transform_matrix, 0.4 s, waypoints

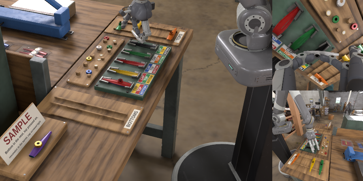R 392 -363 60, 1 -6 -100, 23 -97 6, 14, tips 0 -21 158, 30 106 171, 0 16 160, -30 104 173. Base. Camera 790 1213 976, -19 -78 -60, -97 23 1
matrix: 0.972 0.235 0.014 0.392 0.235 -0.970 -0.061 -0.363 0.000 0.063 -0.998 0.060; gripper: 0.014; thumb: 0.000 -0.021 0.158; index: 0.030 0.106 0.171; middle: 0.000 0.016 0.160; ring: -0.030 0.104 0.173
base: 0.000 0.000 0.000

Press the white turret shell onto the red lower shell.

matrix: 0.664 0.747 0.042 0.439 0.748 -0.663 -0.034 -0.250 0.002 0.054 -0.999 0.054; gripper: 0.000; thumb: 0.000 -0.015 0.155; index: 0.030 0.099 0.174; middle: 0.000 0.009 0.157; ring: -0.030 0.109 0.170
